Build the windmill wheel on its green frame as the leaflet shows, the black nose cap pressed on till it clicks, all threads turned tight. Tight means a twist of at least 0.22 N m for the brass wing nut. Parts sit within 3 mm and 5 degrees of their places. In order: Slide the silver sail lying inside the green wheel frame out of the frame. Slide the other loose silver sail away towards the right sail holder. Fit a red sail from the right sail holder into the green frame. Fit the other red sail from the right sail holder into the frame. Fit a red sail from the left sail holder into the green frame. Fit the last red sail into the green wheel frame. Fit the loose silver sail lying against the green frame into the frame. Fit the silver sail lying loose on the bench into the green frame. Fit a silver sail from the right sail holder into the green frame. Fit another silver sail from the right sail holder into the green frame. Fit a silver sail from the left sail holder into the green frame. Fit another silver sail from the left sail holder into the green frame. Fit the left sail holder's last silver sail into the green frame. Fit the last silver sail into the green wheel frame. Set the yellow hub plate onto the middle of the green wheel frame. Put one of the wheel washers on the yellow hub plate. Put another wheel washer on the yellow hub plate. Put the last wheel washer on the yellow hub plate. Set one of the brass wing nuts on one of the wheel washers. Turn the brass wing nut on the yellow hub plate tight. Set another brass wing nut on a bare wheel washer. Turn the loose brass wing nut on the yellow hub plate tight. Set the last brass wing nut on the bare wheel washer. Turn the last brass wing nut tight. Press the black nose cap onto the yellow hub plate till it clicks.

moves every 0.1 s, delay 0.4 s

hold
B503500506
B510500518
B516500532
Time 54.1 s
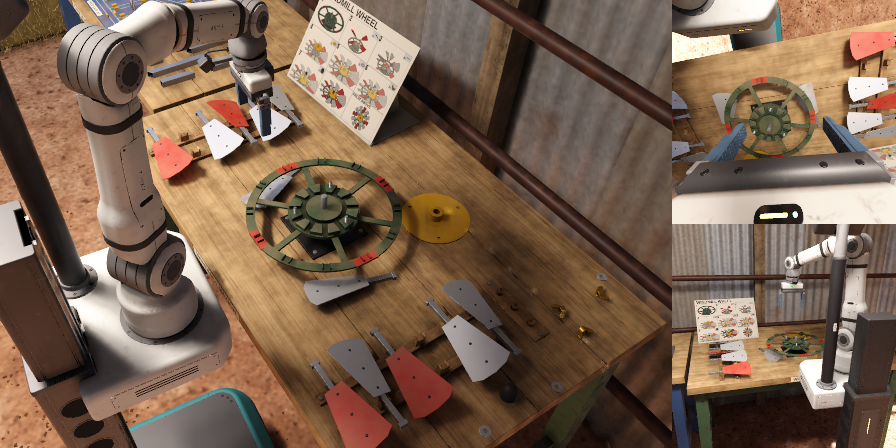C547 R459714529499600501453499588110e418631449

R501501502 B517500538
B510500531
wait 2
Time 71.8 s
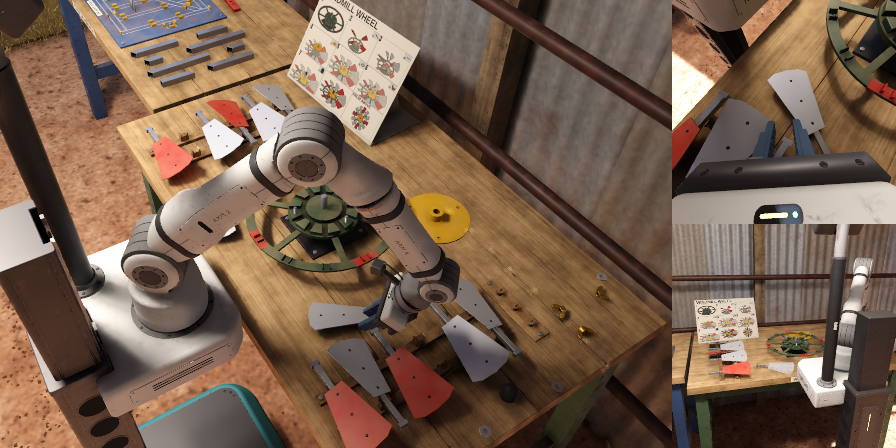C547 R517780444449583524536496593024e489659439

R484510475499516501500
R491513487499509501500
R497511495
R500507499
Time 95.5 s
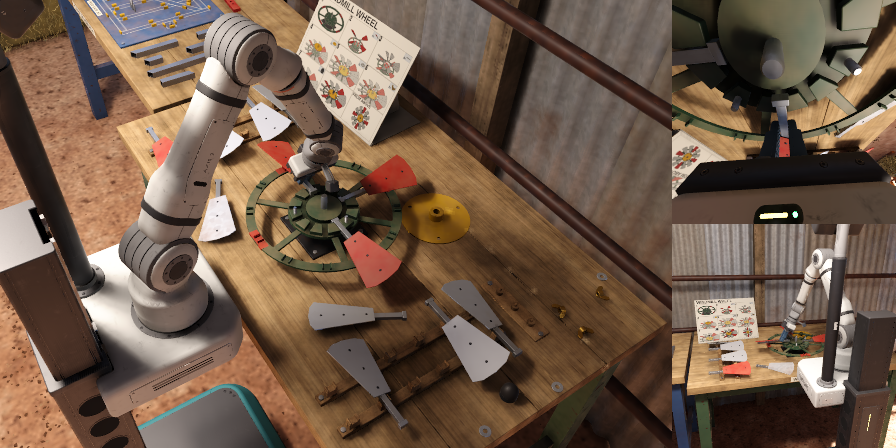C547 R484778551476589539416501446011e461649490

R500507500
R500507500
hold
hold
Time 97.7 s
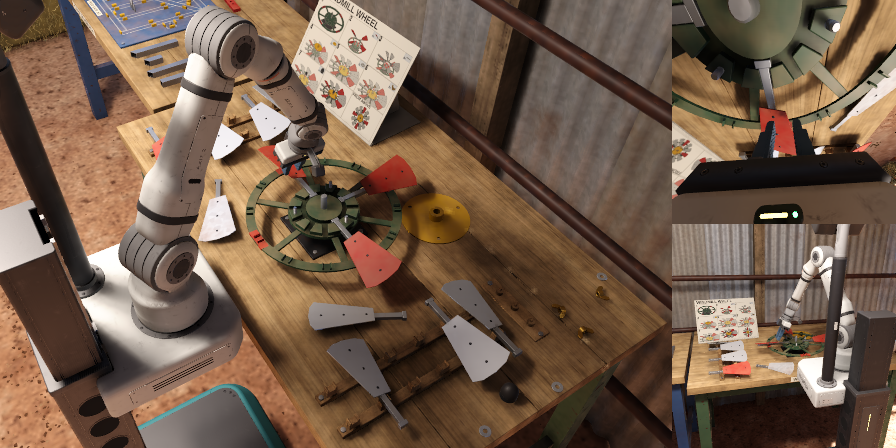C547 R474773556479592533416500446024e451645491

R438500530486501491500
R438500530486501491500
R438500529486501492500
R438500529487501492500
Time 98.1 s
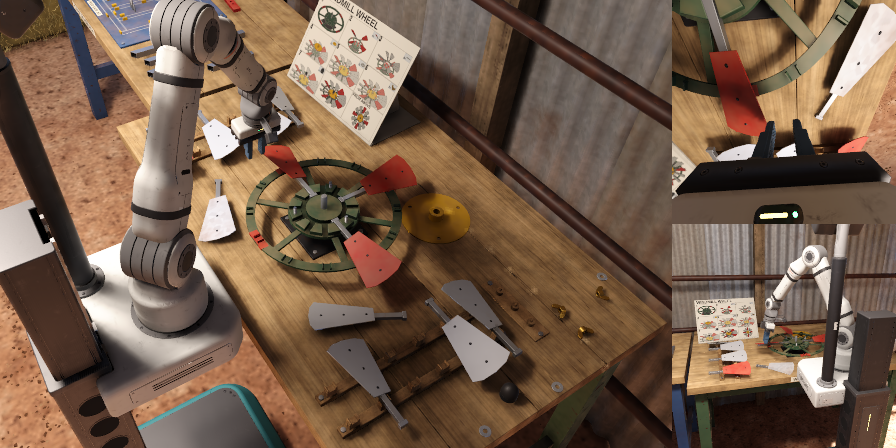C547 R450771568491599515416500445024e436645498

R439501530487500491500
R438501530487500491500
R438502529486500492500
R442505528487500492500
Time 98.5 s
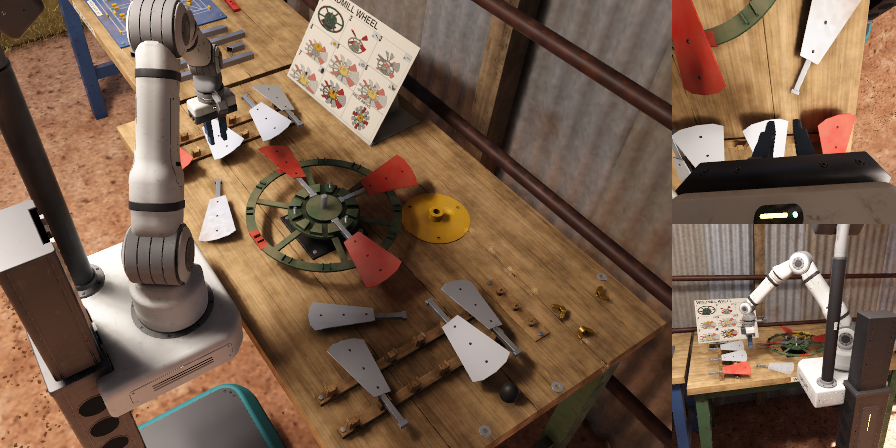C547 R425771580503600494416500446024e421653511

R447509526488500493500
R458514520491500494500
R471517514494500496500
R485516507
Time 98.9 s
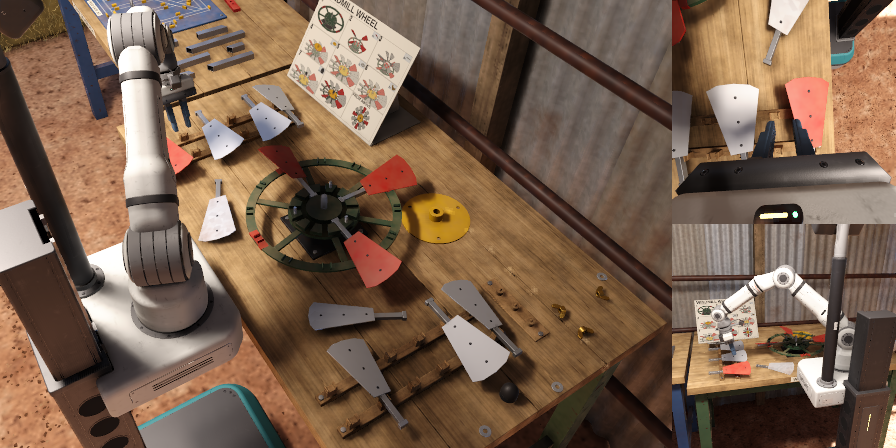C547 R400771592515596476416499446024e405669526

R495513503499500500500
R499507501
hold
hold
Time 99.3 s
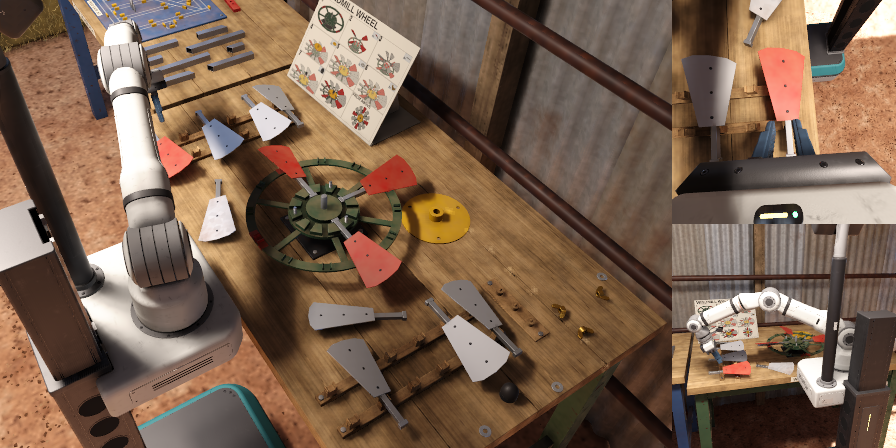C547 R383776600523590463416499446024e393693537

hold
R501503500
R500506500
R500512499
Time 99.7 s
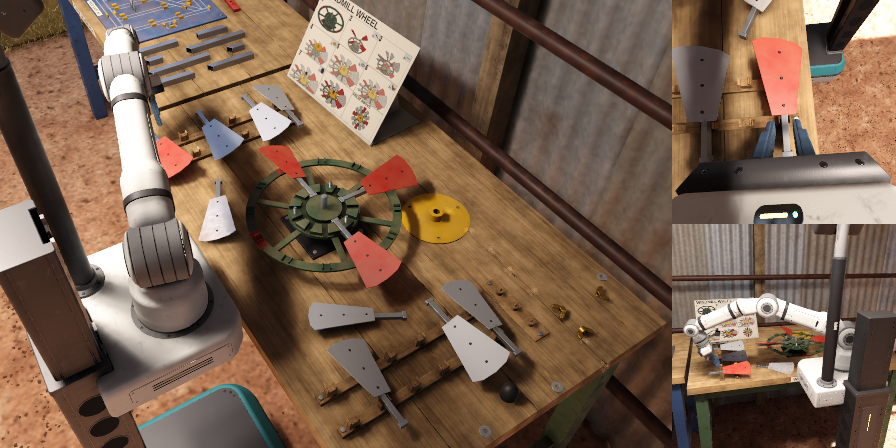C547 R381780601523589462416499446024e392698539

R500517499
R500520500
R500518500
R500513500
R500508500
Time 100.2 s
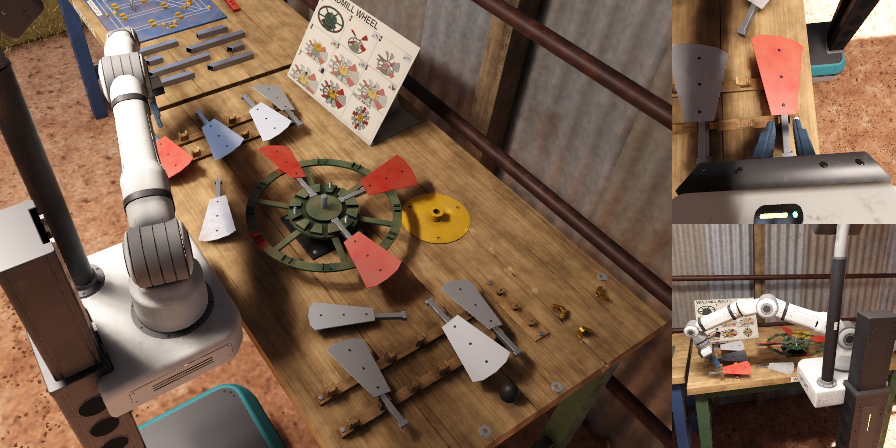C547 R381782601523589462416499446024e392699539

R500503500
hold
hold
hold
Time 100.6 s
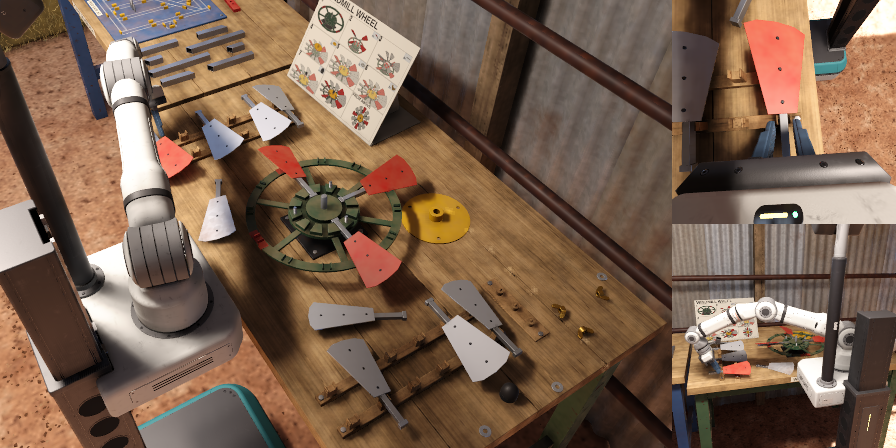C547 R381789601523589462416499446024e392702540

hold
R500500500500500500476
hold
hold
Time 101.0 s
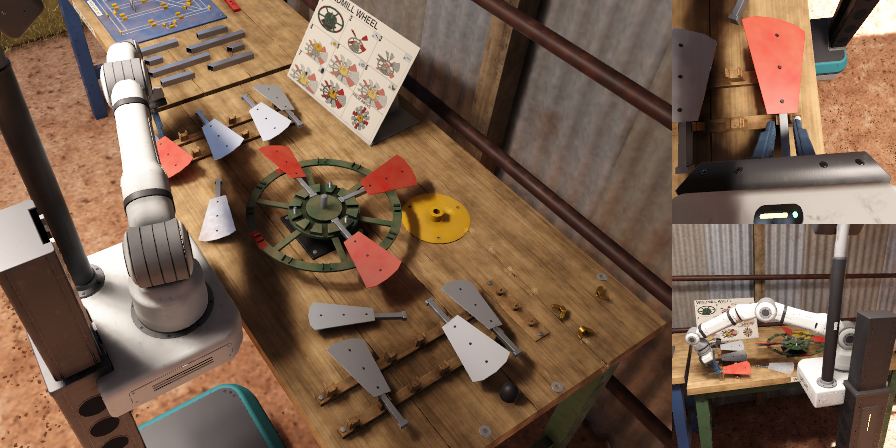C547 R381790601523589462416499446024e392703540

hold
hold
hold
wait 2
R500495500
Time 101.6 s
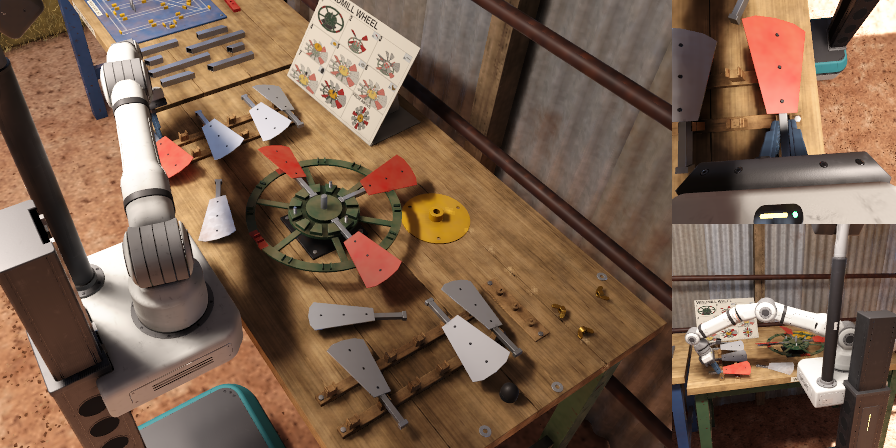C547 R381790601523589462416499446012e392703540

R501489499500501500500
R505481496500502500500
R511477490500505500500
R520475482499510500500
R530475473499514500500
R540480464499518500500
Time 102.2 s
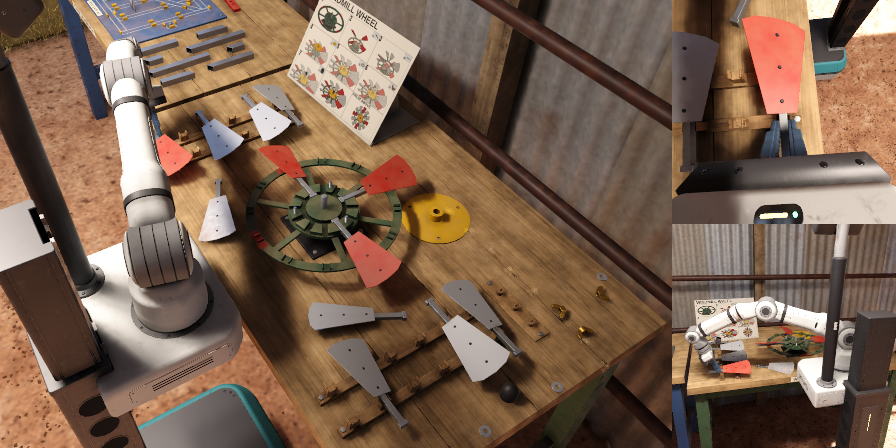C547 R381787601523590462415499447011e392702540

R547484457500522500500
R550488455499524500500
R550489455499524500500
R550490455499523499500
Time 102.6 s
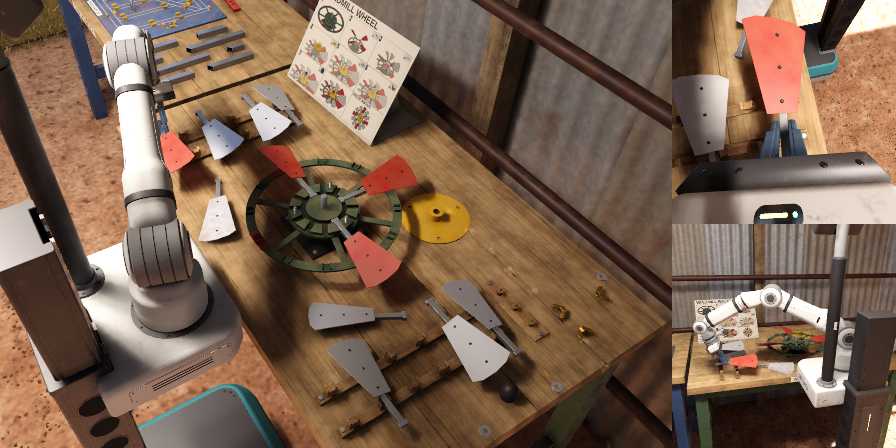C547 R390778593517590459409499460011e398688536

R550490455499523499500
R551491455499524500500
R551492456499524500500
R551492456499524500500
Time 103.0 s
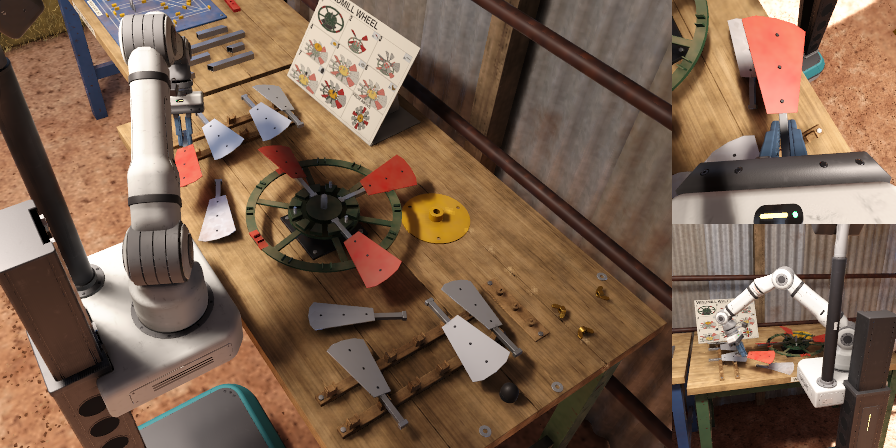C547 R410774575502590456400498491011e412669527

R550491456500523500500
R550491456500523500500
R550492456499523499500
R550493456499524499500
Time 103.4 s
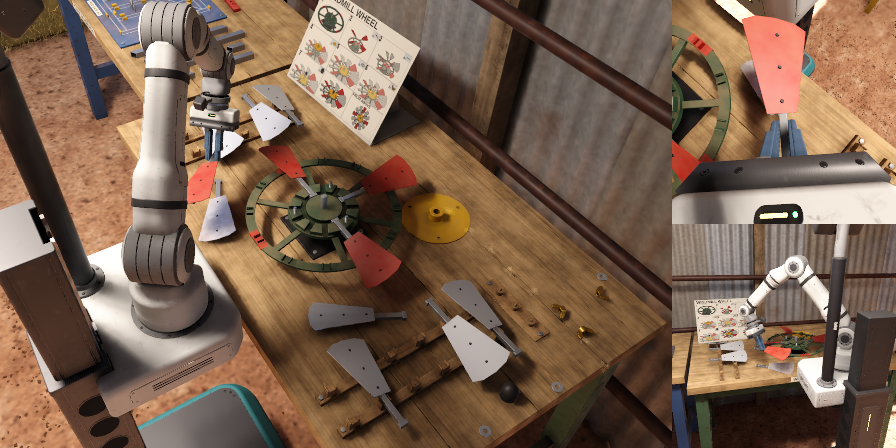C547 R430771557488589457403498524011e426656515

R551494457499523500500
R550495458499523500500
R548498460499522500500
R540507467499518499500
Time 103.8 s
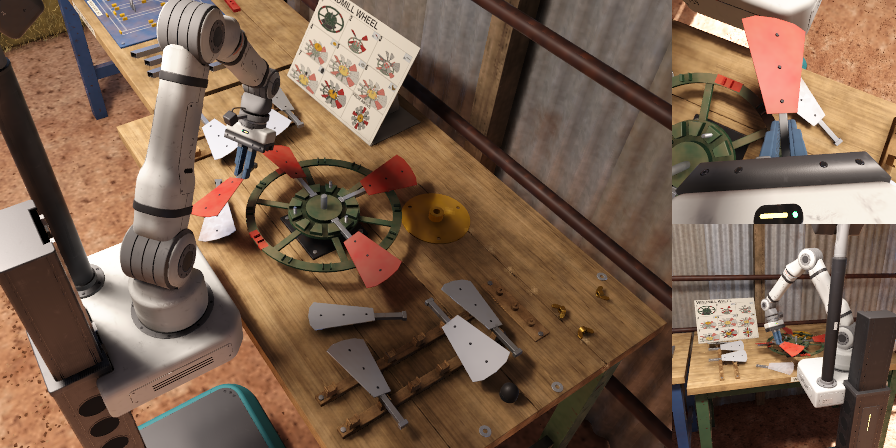C547 R449767539475589463416498554011e439648502

R532515474500514499500
R520523485499509500500
R511526492
R504522498499501500500
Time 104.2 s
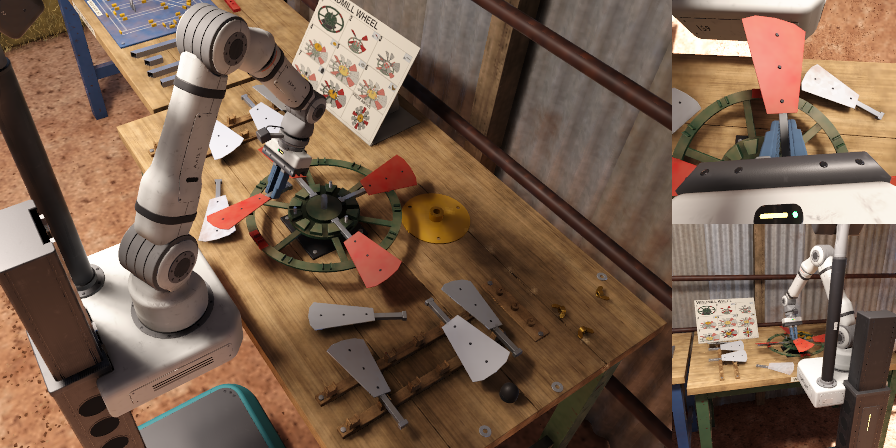C547 R469766522464589473437498578011e450645490

R501515500
R500507500
hold
hold
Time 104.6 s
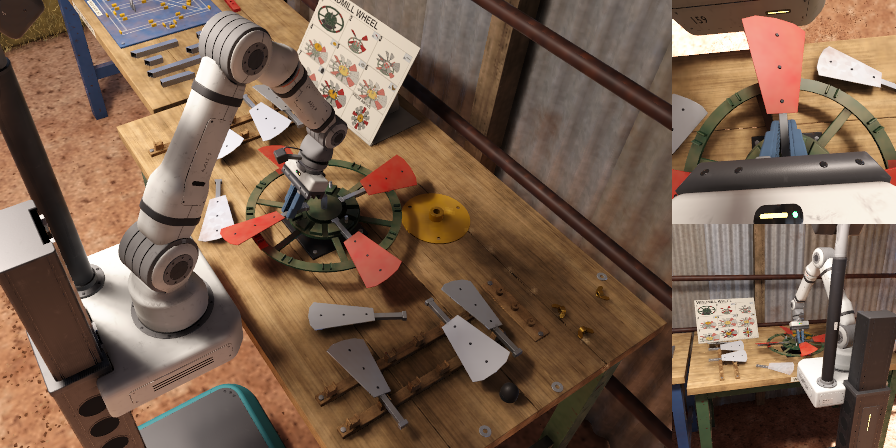C547 R476776516462589476446499584011e459648489

hold
R499500500501500501500
hold
R500502500
R500504500
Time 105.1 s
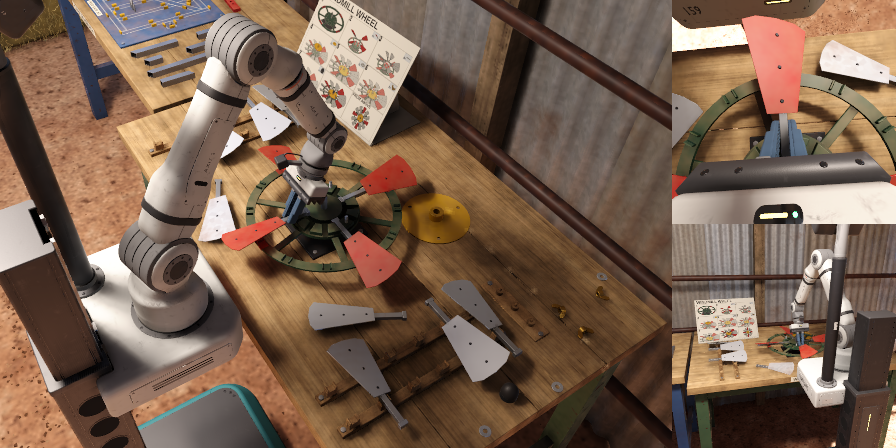C547 R476778516462589476446499584011e461650492

R500506500
R500506500
R500507500
R500506500
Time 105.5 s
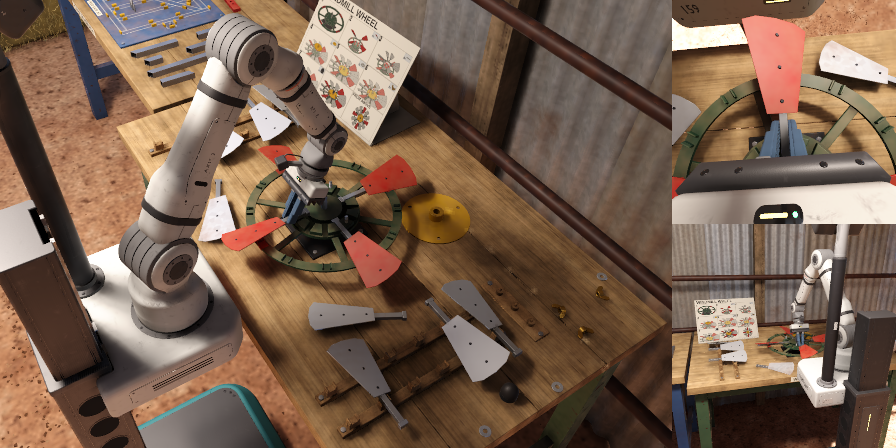C547 R476779516461589477446498584011e461650491

R499504500
hold
hold
hold
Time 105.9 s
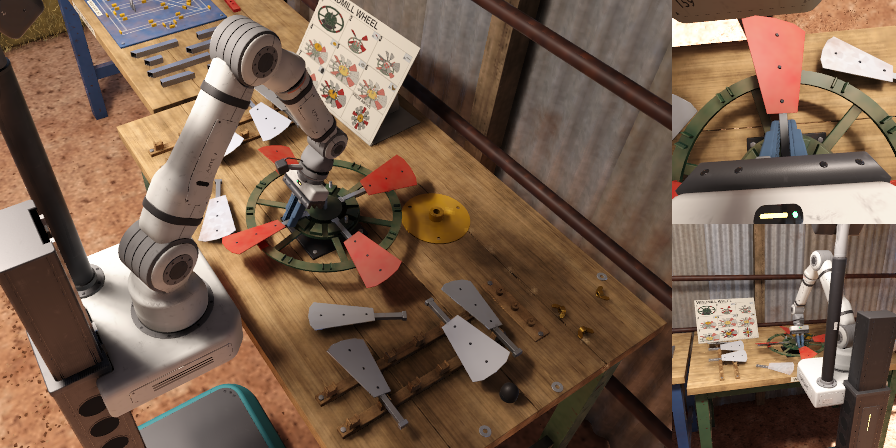C547 R476782516461589477446498584011e463652493

R500500500500500500513
hold
hold
hold
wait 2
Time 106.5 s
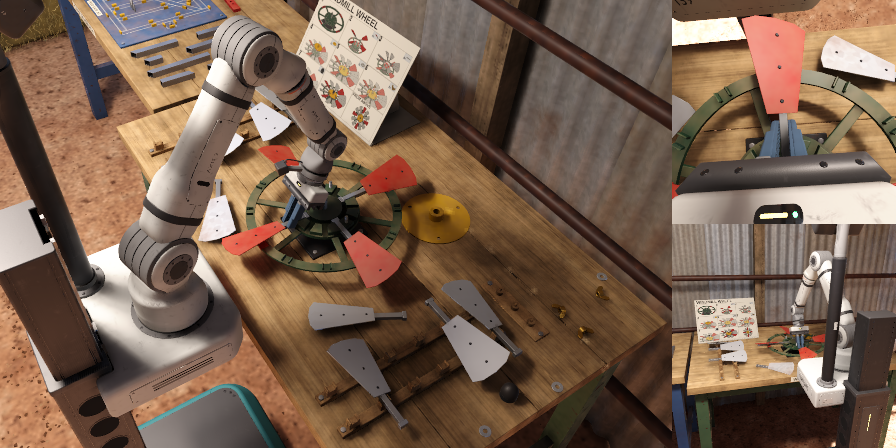C547 R476783516461589477446498584011e463652493

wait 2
R500494499
R499488500
R494482504502496499500
R487479510503491497500
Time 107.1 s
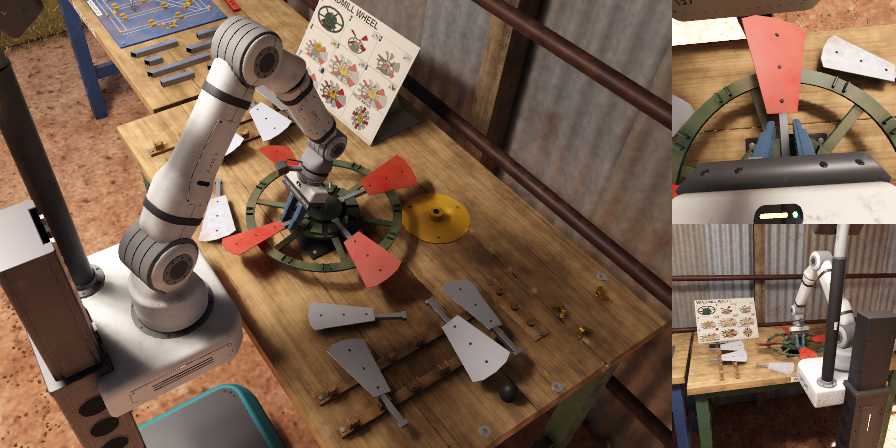C547 R476783516461589477446498584024e463652494

R475482520505483495500
R464488529508476494500
R454497538511470493500
R448504543513466493500
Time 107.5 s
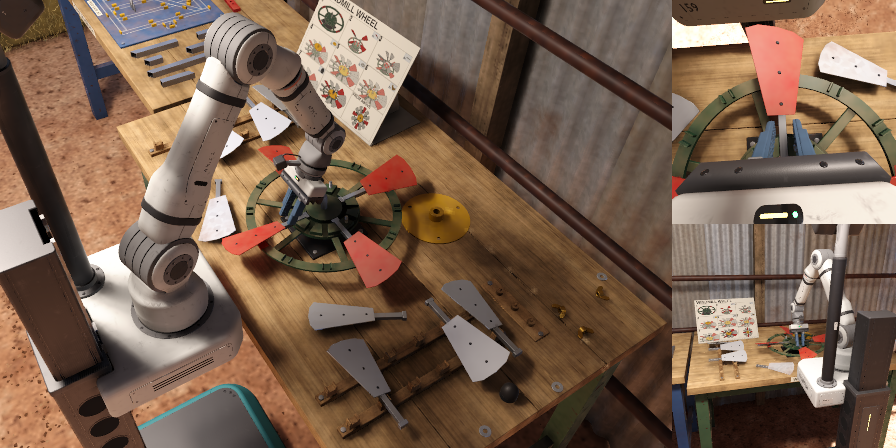C547 R475778517463590477443497582024e460650492

R444508546514464494500
R444511547515464495500
R446514545515466498500
R450518541514468499500
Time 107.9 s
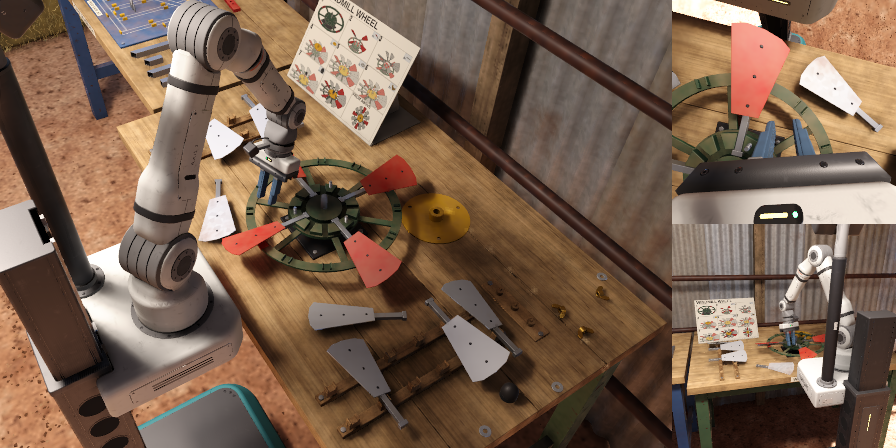C547 R460774530480595478419496558024e446644492

R461521532512475500500
R472523523509482501500
R485520513505491501500
R494516506502496501500
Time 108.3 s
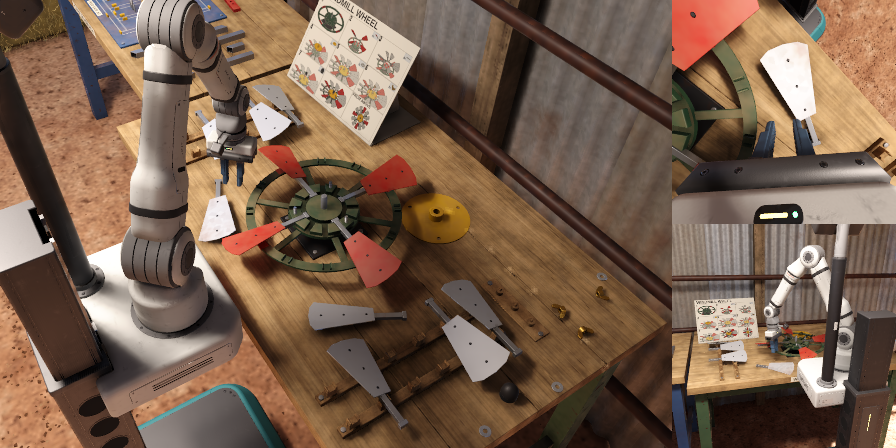C547 R438779548494599491401495512024e432645499

hold
R501503500
hold
hold
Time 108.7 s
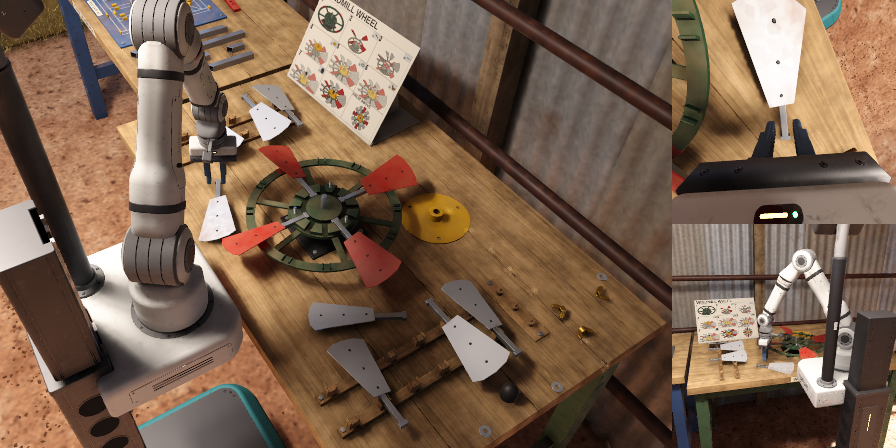C547 R428787557495600500401495490024e426649506

hold
R500502500
R500506500
R500512500500501499500
R500517499
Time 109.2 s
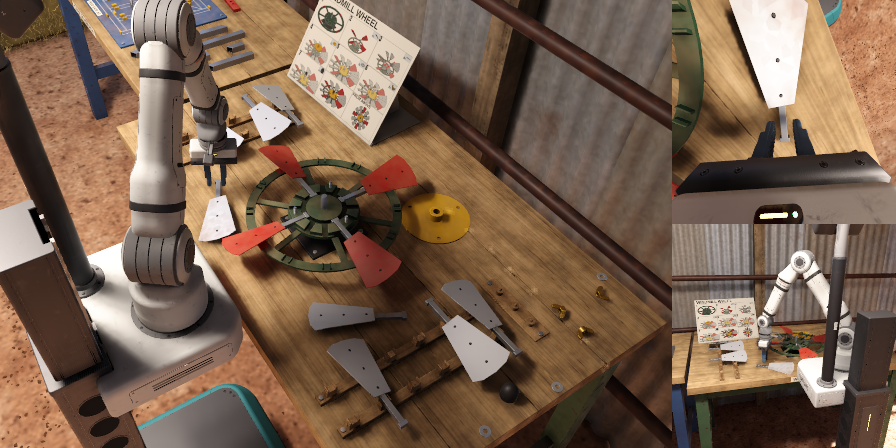C547 R428789557495600500401495489024e426651508

R500519499
R500518500
R500513500
R500508500
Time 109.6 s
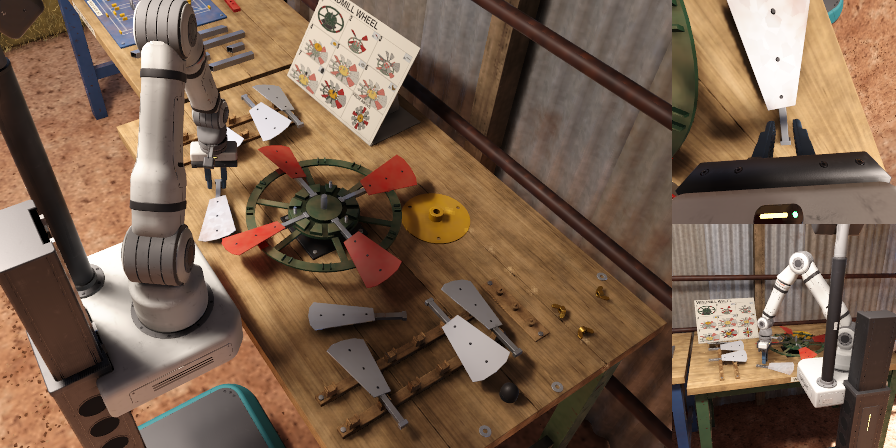C547 R428792557496600500401496490024e426652510

hold
R500501500
hold
hold
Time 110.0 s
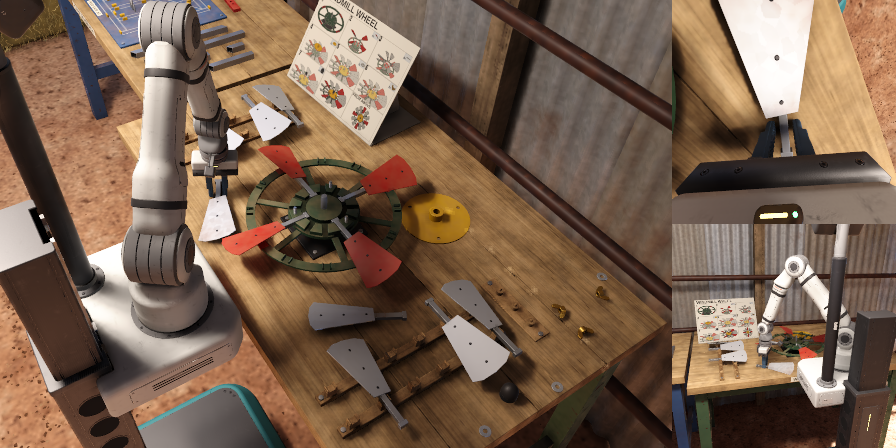C547 R428798557496600500401496490024e426656515

R500500500500500500476
hold
hold
hold
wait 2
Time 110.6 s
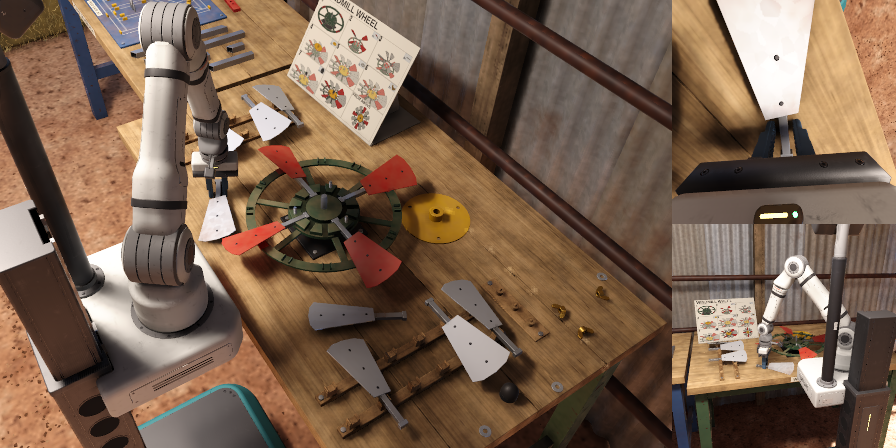C547 R428799557496600500401496490024e426657516

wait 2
R500495500
R500489499
R503480497500501500500
R508473493500502500500
R517466486499505500500
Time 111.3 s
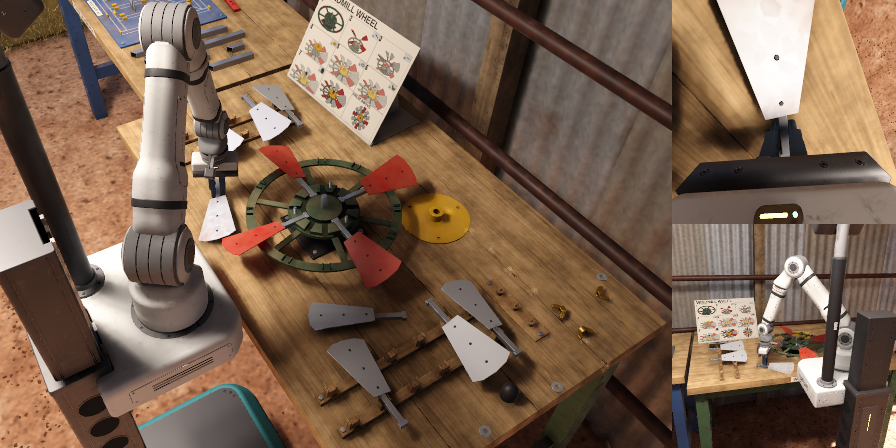C547 R428799557496600500401496490011e426657516

R526463478499507499500
R536465471500510499500
R543470465500512499500
R548475461499514499500
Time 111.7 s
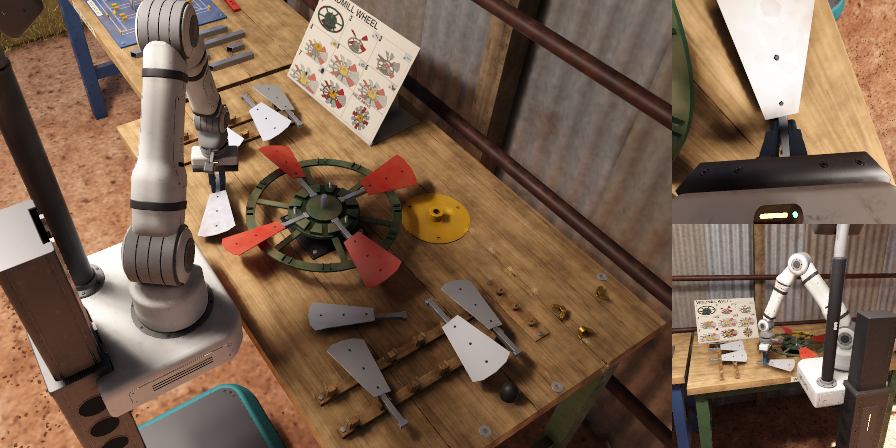C547 R429792556496600501400496491011e427652510

R550479459499515499500
R551482458499515498500
R552485457499515498500
R553489457499515498500
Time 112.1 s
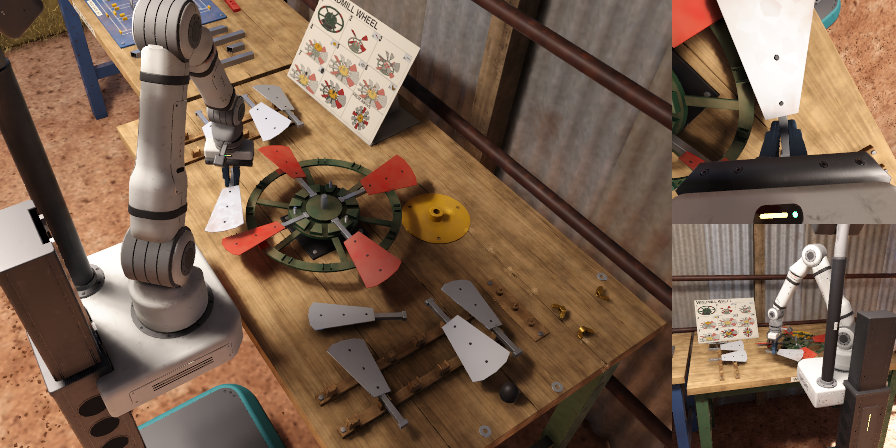C547 R442779545496600501400496504011e431642494

R552495458499515499500
R547503462499513499500
R540511468499511499500
R529518477499508499500
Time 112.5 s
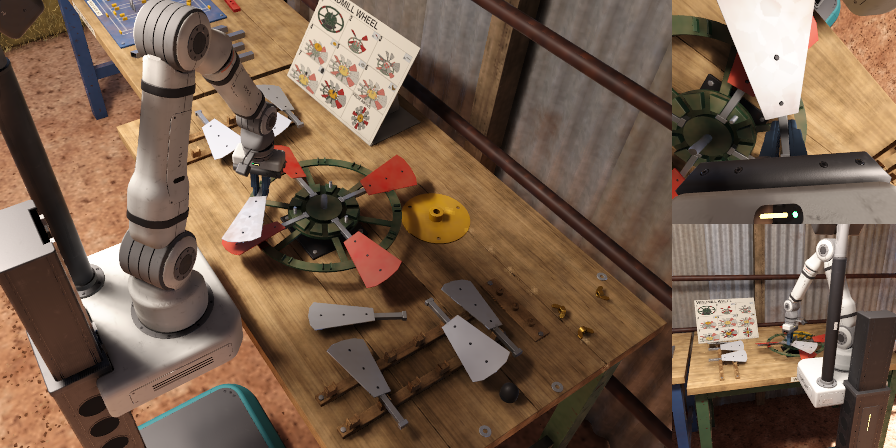C547 R462771528498600502403498524011e437637479

R520521485499506499500
R510520492
R504514497
R500507499
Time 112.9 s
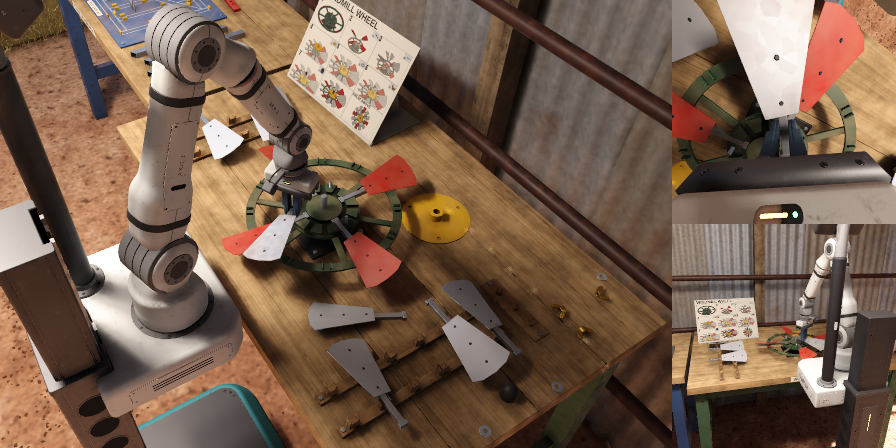C547 R481771512499600502409498541011e444636473

hold
hold
hold
R500500501
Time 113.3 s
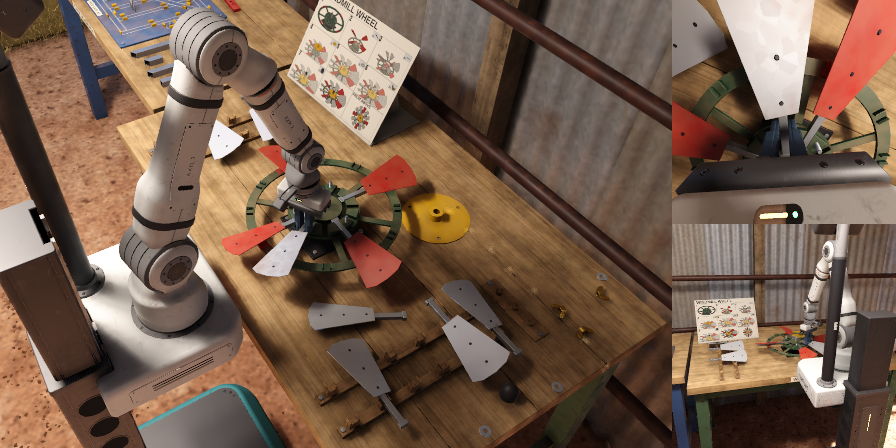C547 R486779508500600501411500546011e451640476

R500501501
R500503500
R500504500
R500506500
R500506500
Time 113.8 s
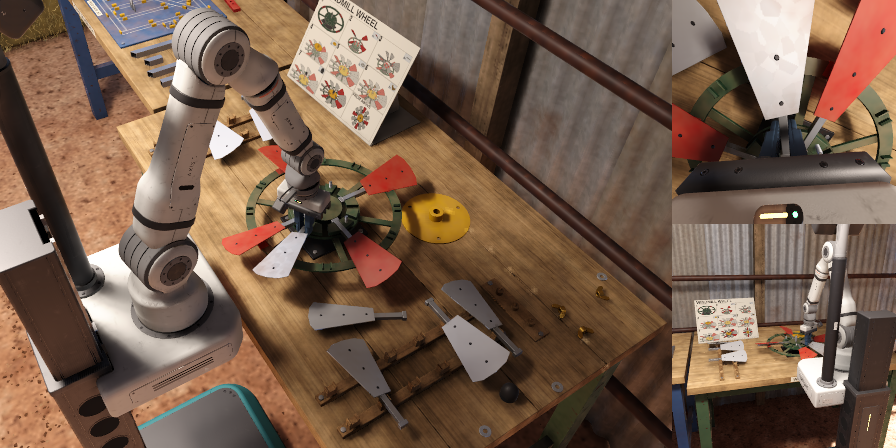C547 R486780508500600501411500546011e451640477

R500507500
R500506500
R500504500
hold
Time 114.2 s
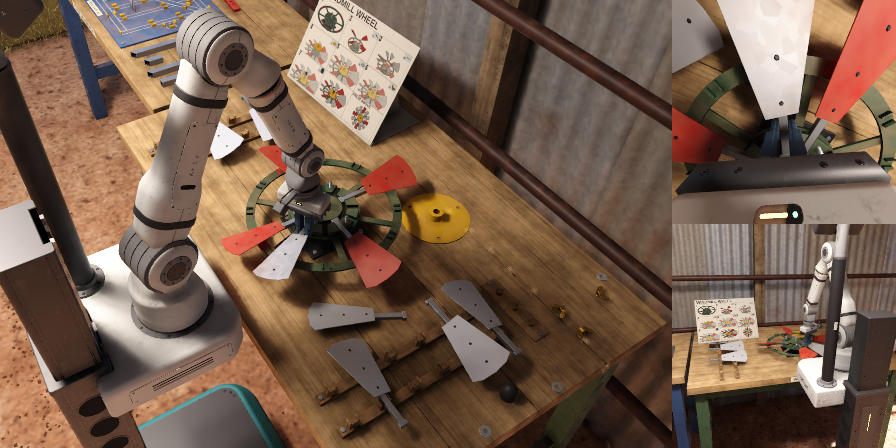C547 R486782508500600501411500546011e453641478

hold
R500500499500500500513
hold
hold
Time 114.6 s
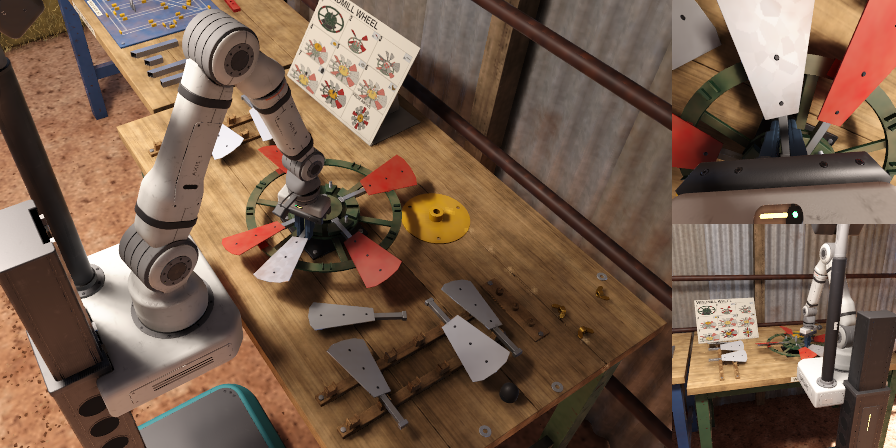C547 R486784508500600501411500546011e455642480

hold
hold
hold
R500495500
R500490500500501500500
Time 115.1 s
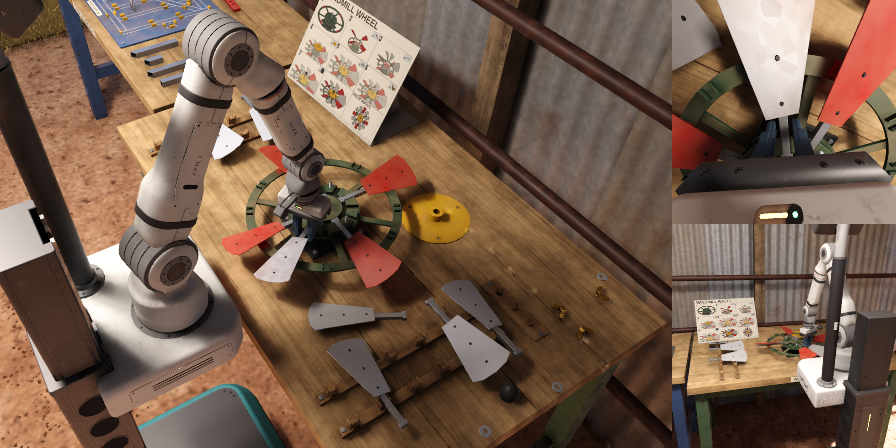C547 R486784508500600501411500546024e455642480

R504483496500503500500
R510479489500507501500
R520478479500513501500
R529482470501520501500
R539489460501526501500
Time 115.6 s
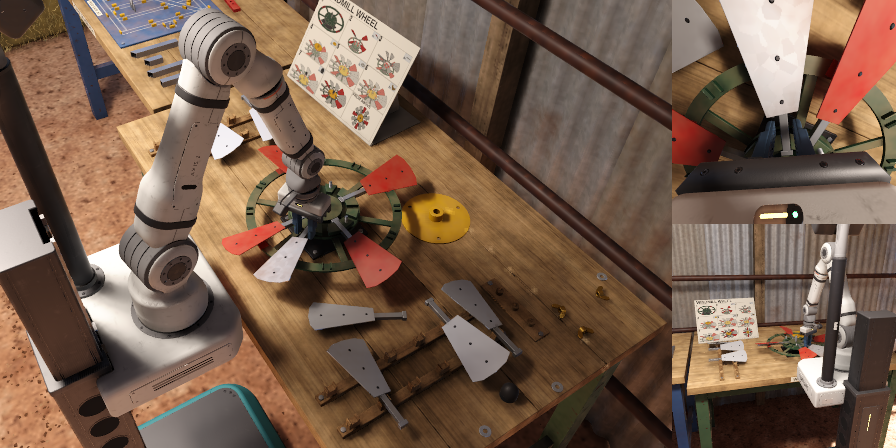C547 R486781508500600501412500547024e454641479

R545496454501530501500
R548501450500532501500
R549503450500533500500
R548505450500532500500
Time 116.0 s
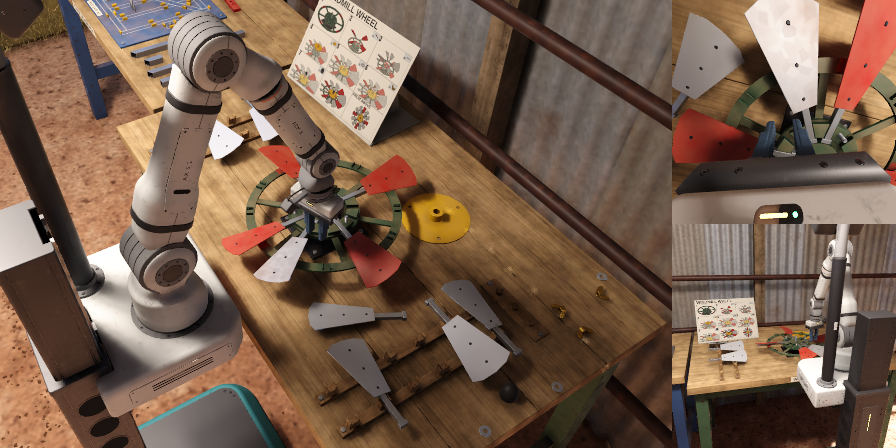C547 R495774499499600502423498564024e451638470

R546509452501531500500
R541515458501527500500
R533522467500522500500
R522526479499515500500
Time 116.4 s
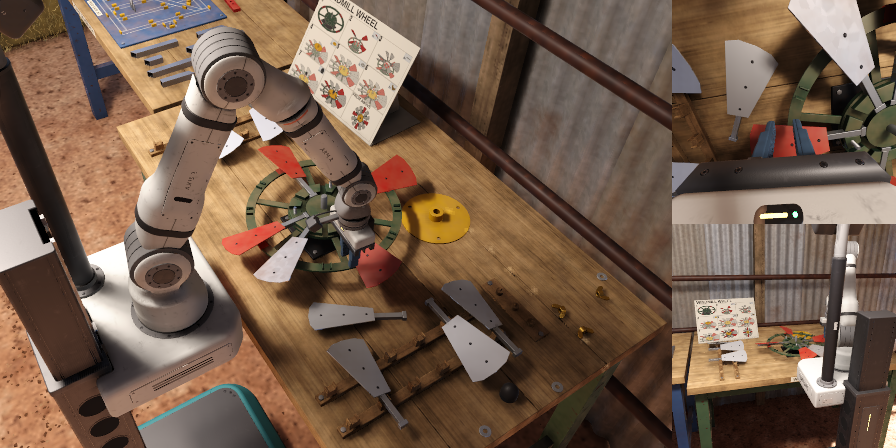C547 R514774479499600504458496591024e460640462

R512528488499508500500
R505523495500503499500
R502516498
R500507500
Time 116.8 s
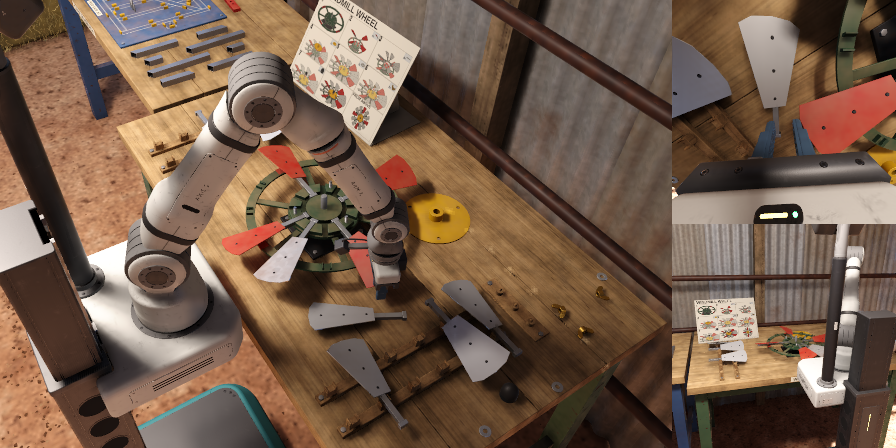C547 R529780463499600506491494599024e472645455

hold
hold
hold
R500505500
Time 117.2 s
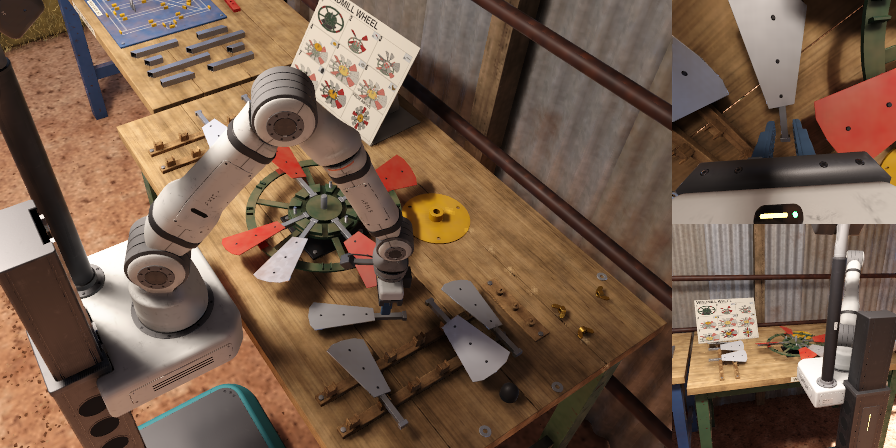C547 R531788460500600506496494600024e481651454

R501511500
R501519500
R501522500
R500520500
R500513500
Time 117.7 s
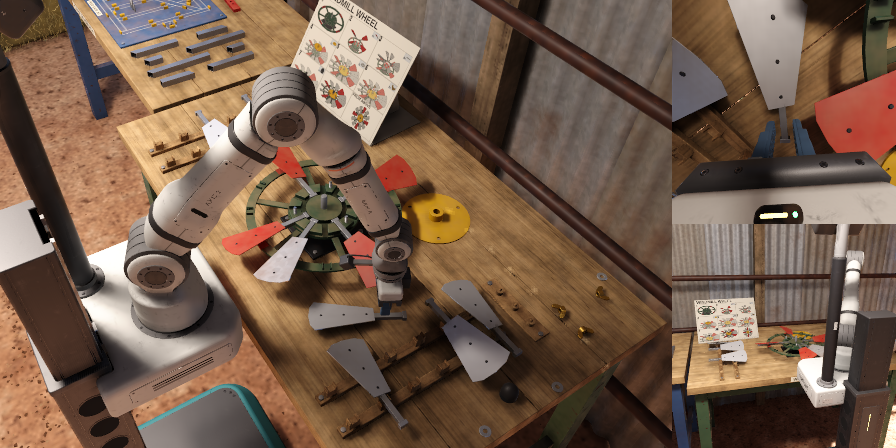C547 R531789461501600505496495600024e481651454

R500506500499500500500
hold
hold
hold
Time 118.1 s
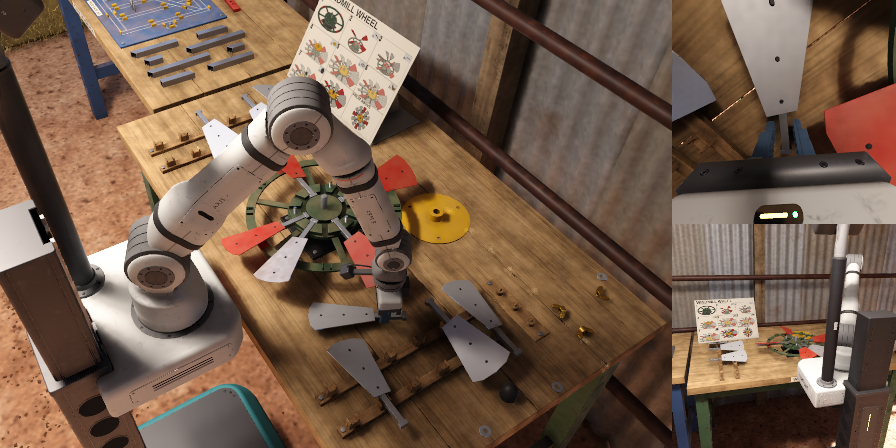C547 R531797461500600505496495600024e487656454

R500500500500500500476
hold
hold
hold
hold
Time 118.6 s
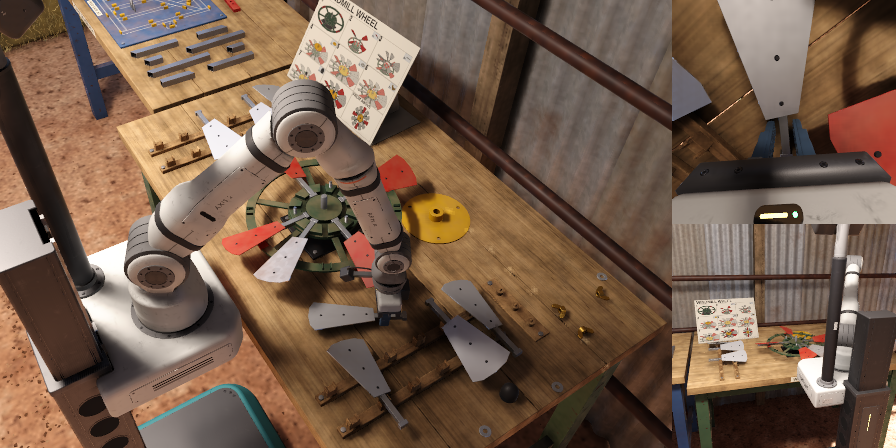C547 R531799461500600504496496600024e488657455

hold
hold
hold
R500494500
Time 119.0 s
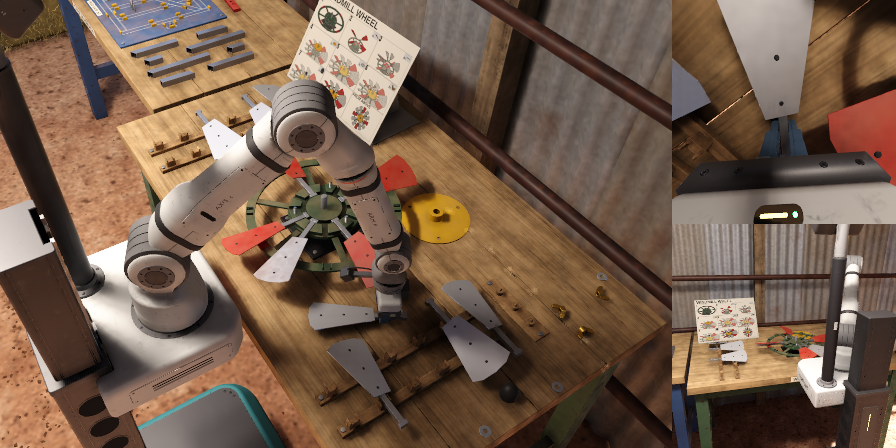C547 R531799461500600504496496600011e488657455

R500488500
R499478500
R499469500
R499460502500499500500
R496457505500496500500
R490461512500487501500
R484468520500478501500
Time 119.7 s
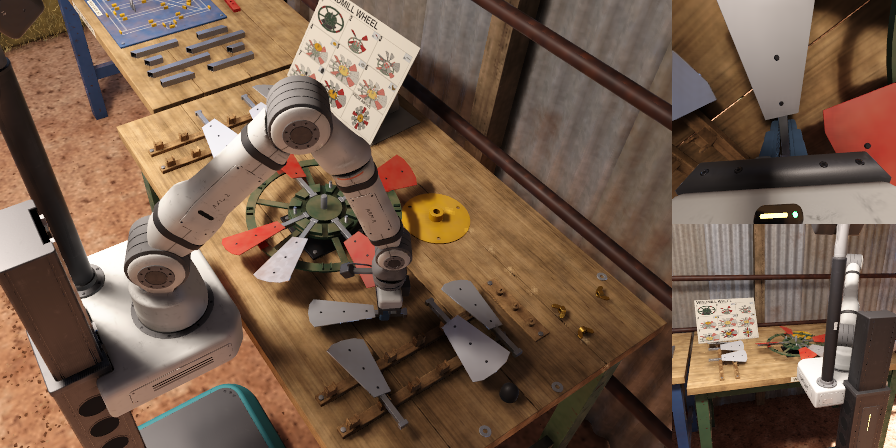C547 R531795461500600504496496600011e485655455

R476477532499467500500
R469485540499459500500
R465490545499454500500
R465493546499452500500
